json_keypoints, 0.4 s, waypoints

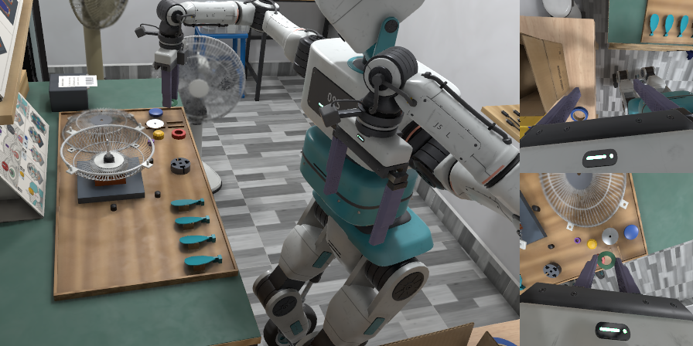R 332 -520 116, 0 0 -100, -63 -78 0, 42. L 281 279 307, 0 0 -100, 0 -100 0, 128. Base. Camera 788 803 865, -42 -70 -58, -89 45 10
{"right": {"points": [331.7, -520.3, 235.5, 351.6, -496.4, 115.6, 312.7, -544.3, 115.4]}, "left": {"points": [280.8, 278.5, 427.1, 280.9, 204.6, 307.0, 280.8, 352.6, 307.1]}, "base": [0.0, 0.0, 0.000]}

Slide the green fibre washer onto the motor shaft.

{"right": {"points": [436.5, -427.9, 282.9, 453.2, -408.1, 163.0, 420.3, -447.9, 162.9]}, "left": {"points": [281.2, 278.5, 427.0, 281.3, 204.5, 307.0, 281.2, 352.5, 307.0]}, "base": [-0.1, 0.0, 0.000]}
